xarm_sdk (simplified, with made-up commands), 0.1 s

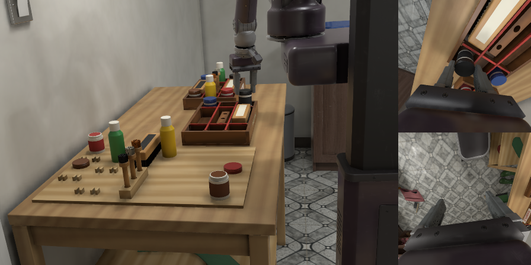R 311 -159 354, 0 0 -100, 0 100 0, 94. L 512 312 97, 14 4 -99, -26 96 0, 45. Base. Camera -994 297 480, 94 11 -33, 9 -99 -8
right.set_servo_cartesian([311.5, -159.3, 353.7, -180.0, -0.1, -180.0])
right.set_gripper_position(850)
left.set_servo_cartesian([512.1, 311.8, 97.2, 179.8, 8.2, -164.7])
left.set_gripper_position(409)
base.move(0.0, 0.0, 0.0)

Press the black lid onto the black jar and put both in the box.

right.set_servo_cartesian([311.9, -159.0, 353.6, -180.0, -0.1, -180.0])
left.set_servo_cartesian([513.2, 312.2, 78.9, 179.7, 8.4, -164.8])
left.set_gripper_position(320)
